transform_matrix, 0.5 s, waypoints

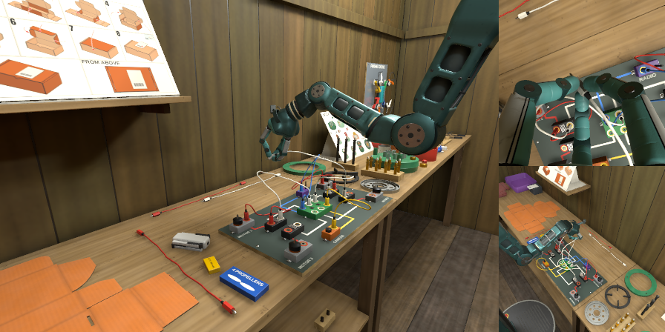R 587 18 188, 44 -4 -90, -72 -62 -32, 8, tips 0 -13 150, 10 6 150, -11 6 150. Base. Camera 19 689 396, 69 -68 -27, -71 -71 -3
matrix: 0.546 -0.716 0.436 0.587 -0.782 -0.622 -0.043 0.018 0.302 -0.317 -0.899 0.188; gripper: 0.008; thumb: 0.000 -0.013 0.150; index: 0.010 0.006 0.150; middle: -0.011 0.006 0.150
base: 0.000 0.000 0.000

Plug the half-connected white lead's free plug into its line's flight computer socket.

matrix: 0.658 -0.683 0.317 0.472 -0.637 -0.729 -0.251 -0.009 0.402 -0.037 -0.915 0.216; gripper: 0.032; thumb: 0.000 0.016 0.130; index: -0.025 -0.014 0.118; middle: 0.025 -0.014 0.117
